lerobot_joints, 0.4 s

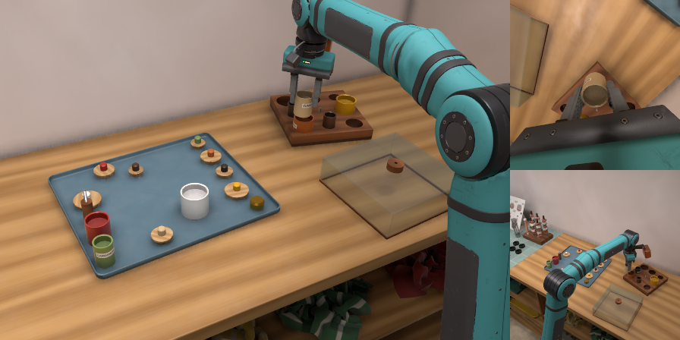R joints -13 12 85 1 83 39, 762 162 127, 0 1 -100, 43 90 1, 42. Base. Camera -353 460 748, 80 -13 -59, -13 -99 4
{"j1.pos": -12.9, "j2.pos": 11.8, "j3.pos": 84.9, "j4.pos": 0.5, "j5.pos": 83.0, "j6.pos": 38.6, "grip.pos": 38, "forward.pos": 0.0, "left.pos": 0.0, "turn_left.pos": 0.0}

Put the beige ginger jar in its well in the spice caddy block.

{"j1.pos": -3.9, "j2.pos": 12.9, "j3.pos": 83.6, "j4.pos": 0.2, "j5.pos": 83.3, "j6.pos": 29.6, "grip.pos": 29, "forward.pos": -0.1, "left.pos": -0.1, "turn_left.pos": 0.0}
